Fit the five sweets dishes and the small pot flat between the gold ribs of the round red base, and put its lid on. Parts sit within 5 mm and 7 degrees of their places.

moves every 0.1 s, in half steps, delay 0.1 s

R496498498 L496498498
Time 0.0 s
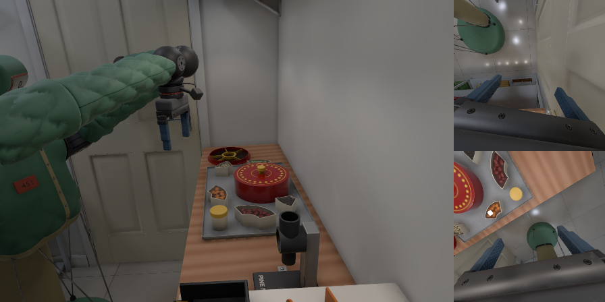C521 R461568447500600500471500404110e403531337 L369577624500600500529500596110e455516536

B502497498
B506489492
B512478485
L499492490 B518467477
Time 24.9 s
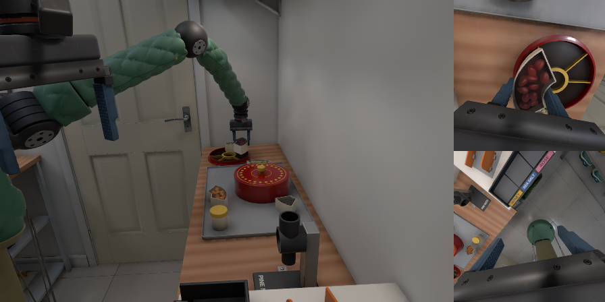C521 R450531331500600500444500417110e361494243 L512628599500600499400500508058e466497508

L498526498
L498522498500498498500
L496518498e512534503
L496512500e512532501
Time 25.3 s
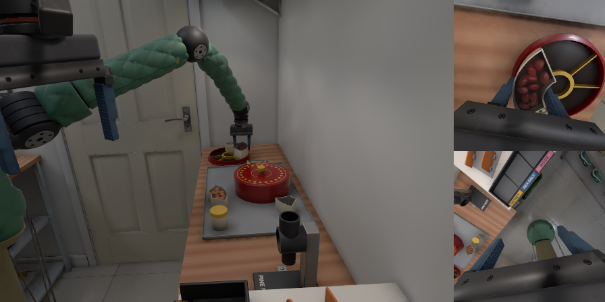C521 R450531331500600500444500417110e361494243 L513634599500600500400500507058e467501510

L498508498e510528501
Le504520506
hold
hold
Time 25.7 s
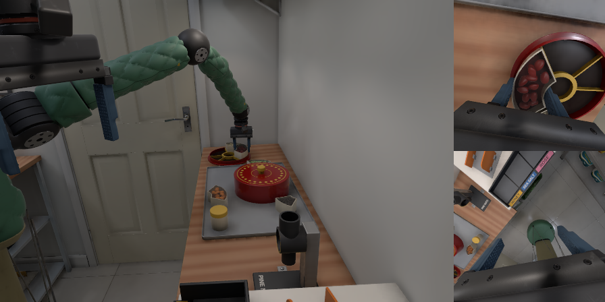C521 R450531331500600500444500417110e361494243 L512636599500600500400500507058e467503510

L496498498500500500514
hold
L496496500
L496490500
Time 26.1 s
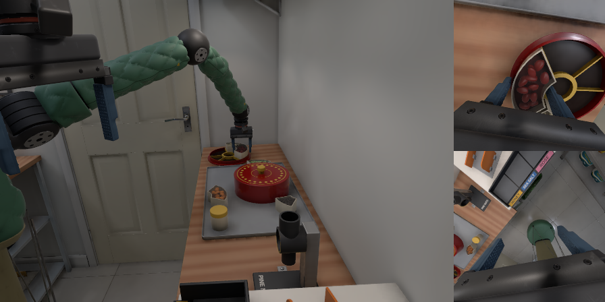C521 R450531331500600500444500417110e361494243 L512637599500600500400500507072e467503510

L496478498
L498462496
L503434484500498500500
L505414469500496500500
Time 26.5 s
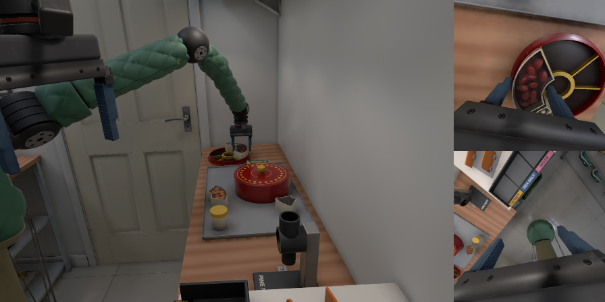C521 R450531331500600500444500417110e361494243 L512633599500600500400500507072e467500509

L513410443500492500500
L515422420500488500500
L522450402500484500500
L525474391500482500500e530482405
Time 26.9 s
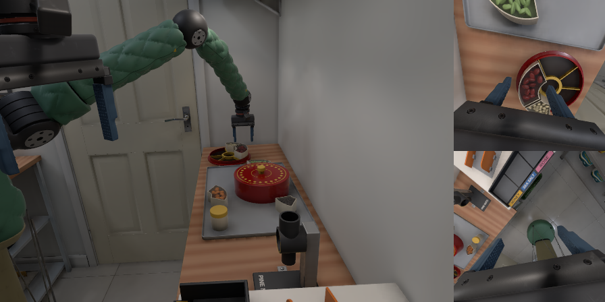C521 R450531331500600500444500417110e361494243 L515617589500600500400500502072e468488497

L527490387500482500500
L527496387500484500500
L526496385498482500500
L525496389498482500500
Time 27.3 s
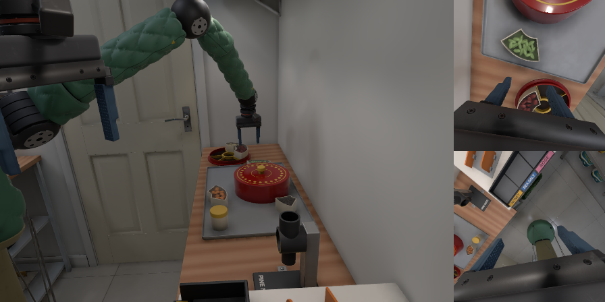C521 R451531331500600500444500417110e361494243 L521615566500600500401500489072e471481479

L524494386500482500500
L525494388500482500500
L526496383500482500500
L527498387500482500500e518518402
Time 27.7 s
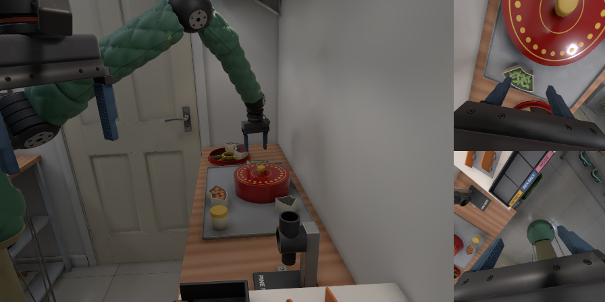C521 R450531331500600500444500417110e361493243 L526614543500600500403500477072e474478460

L525498389500484500500e516520400
L527496387498484500500
L524494386498482500500
L526494385500482500500
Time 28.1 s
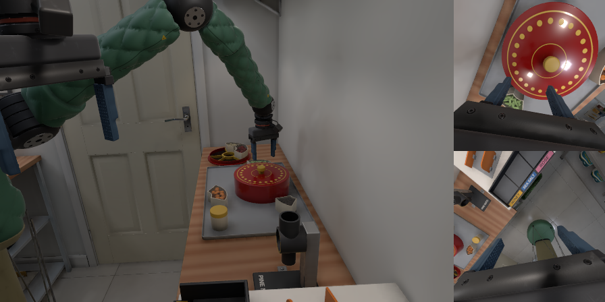C521 R451531331500600500444500417110e361493243 L532615521500600500406500465072e475478441

L525494388500482500500
L527496387500482500500
L526498385498482500500
L525502389500484500500
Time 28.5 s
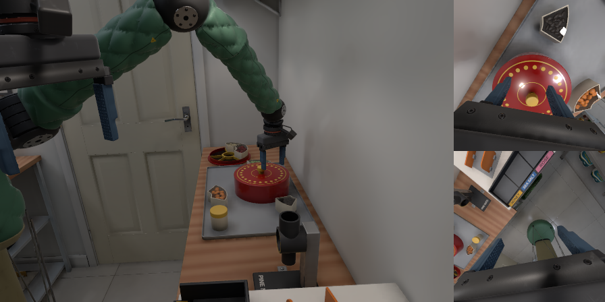C521 R450531331500600500444500417110e361493243 L538614497500600500412500453072e473480422

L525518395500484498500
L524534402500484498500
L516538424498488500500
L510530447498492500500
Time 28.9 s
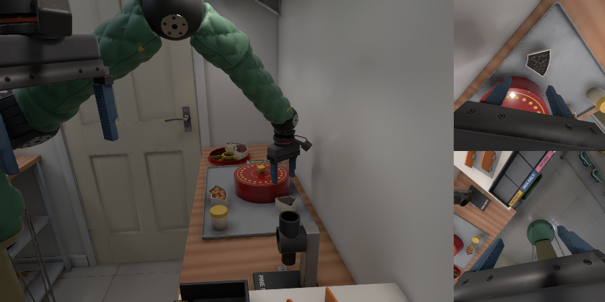C521 R450531331500600500444500417110e362493243 L544619475500600500418500443072e472484406

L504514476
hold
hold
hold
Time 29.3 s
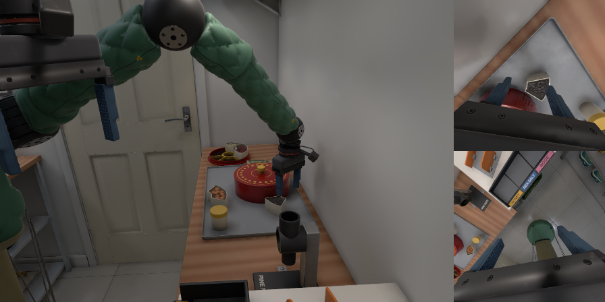C521 R451531331500600500444500417110e362493243 L546623468500600500420500440072e472488402

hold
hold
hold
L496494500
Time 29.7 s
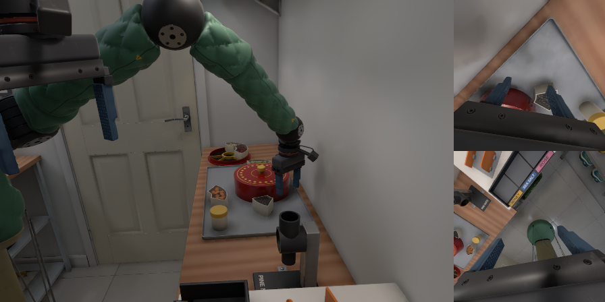C521 R450531331500600500444500417110e362493243 L545623468500600500420500440072e472488402

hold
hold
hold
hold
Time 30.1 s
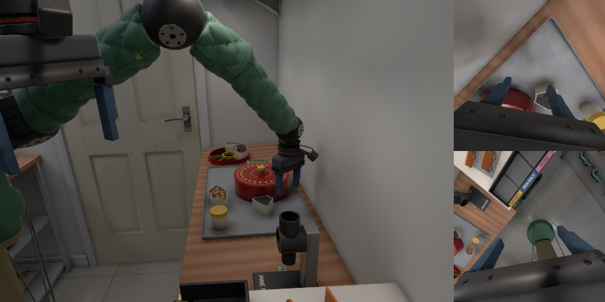C521 R450531331500600500444500417110e362493243 L545623468500600500420500440072e472488402

L482496502502498500500
L460496503
L428496506500494500500
L410494510500492500500
L418496509500494500500
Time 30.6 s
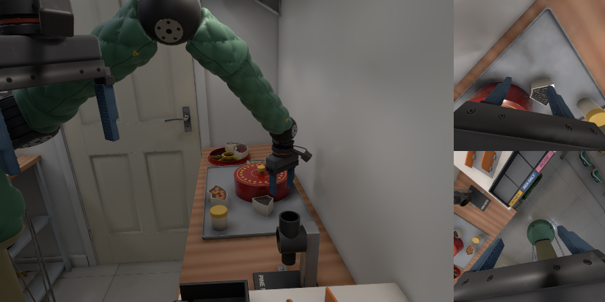C521 R451531331500600500444500417110e362493243 L538623469500600500421500438072e470484401

L440496507500496500500
L470498503
hold
hold
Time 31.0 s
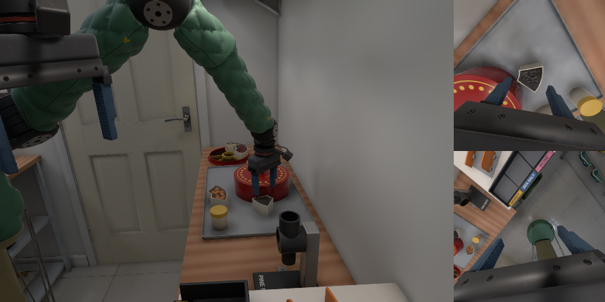C521 R450530331500600500444500417110e362493243 L526623470500600500423500436072e467479402

hold
hold
hold
L494494501
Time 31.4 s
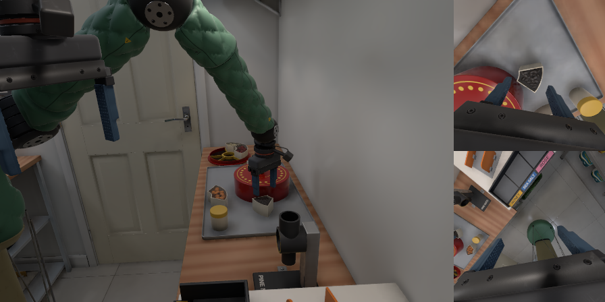C521 R451531331500600500444500417110e362493243 L526623470500600500423500436072e467479402

hold
hold
L498496500
hold
hold
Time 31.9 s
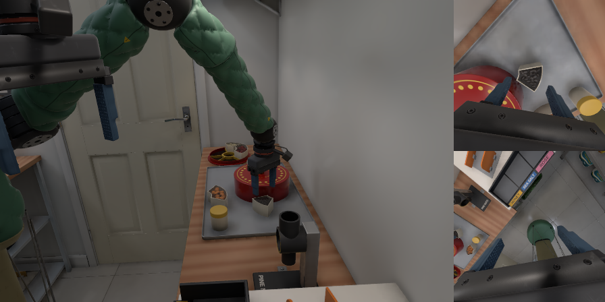C521 R450531331500600500444500417110e362493243 L526623470500600500423500436072e467479402

L498506500
L498518502
L498536502
L498548500
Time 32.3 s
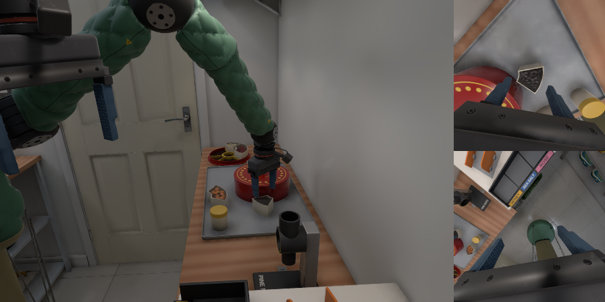C521 R450531331500600500444500417110e362493243 L526626471500600500423500436072e468480402

L498550498
L498542498
L496526498
L496514500
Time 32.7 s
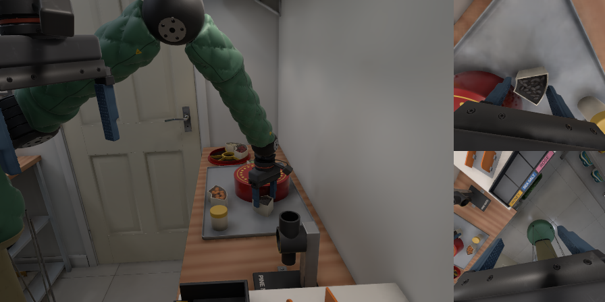C521 R451531331500600500444500417110e362493243 L526636471500600500423500436072e472486405

L496502500
hold
hold
hold
hold
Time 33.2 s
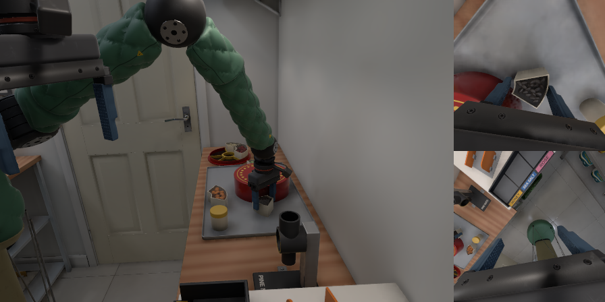C521 R450531331500600500444500417110e362493243 L526637471500600500423500436072e472487405

L498498500
L500498500
hold
hold
hold
